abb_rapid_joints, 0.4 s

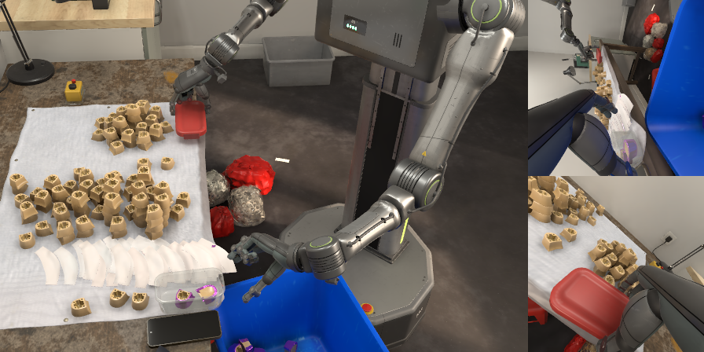R joints -35 42 129 1 -71 64, 263 -550 795, -5 -5 -100, 72 -70 0, 63, tips 18 0 148, 18 110 149, 8 52 78, -12 48 71, -25 47 64. L joints 31 3 64 63 -79 -140, 699 38 809, 59 -47 -65, 60 80 -3, 105, tips 18 6 148, 28 -117 149, 8 -118 149, -12 -48 79, -26 -47 71. Torso joints 807. Camera 1425 634 1915, -61 -46 -65, -62 78 3
T_ROB_R: MoveAbsJ [-35.3,41.7,128.6,1.4,-71.4,64.5], vmax, fine, tool0;
T_ROB_R: g_MoveTo 63.3;
T_ROB_R: Set_thumb [17.8,0.0,148.2];
T_ROB_R: Set_index [18.2,109.9,149.3];
T_ROB_R: Set_middle [7.8,52.3,78.1];
T_ROB_R: Set_ring [-11.6,48.0,70.6];
T_ROB_R: Set_little [-25.0,47.2,63.8];
T_ROB_L: MoveAbsJ [30.7,3.0,64.5,63.2,-78.7,-139.9], vmax, fine, tool0;
T_ROB_L: g_MoveTo 105.5;
T_ROB_L: Set_thumb [17.9,5.7,148.1];
T_ROB_L: Set_index [27.9,-117.5,149.2];
T_ROB_L: Set_middle [7.5,-117.6,149.2];
T_ROB_L: Set_ring [-11.7,-48.1,78.7];
T_ROB_L: Set_little [-25.7,-46.8,71.4];
Set_torso [807.4];

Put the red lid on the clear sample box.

T_ROB_R: MoveAbsJ [-25.2,36.9,136.0,4.8,-82.4,49.5], vmax, fine, tool0;
T_ROB_R: g_MoveTo 48.4;
T_ROB_R: Set_thumb [18.8,14.4,149.2];
T_ROB_R: Set_index [18.8,95.8,150.2];
T_ROB_R: Set_middle [7.8,52.8,75.4];
T_ROB_R: Set_ring [-12.0,49.9,66.9];
T_ROB_R: Set_little [-25.1,48.5,61.0];
T_ROB_L: g_MoveTo 105.7;
T_ROB_L: Set_thumb [18.0,6.0,148.0];
T_ROB_L: Set_index [27.9,-117.5,149.4];
T_ROB_L: Set_middle [7.5,-117.7,149.2];
T_ROB_L: Set_ring [-11.8,-48.2,78.5];
T_ROB_L: Set_little [-25.4,-46.3,71.1];
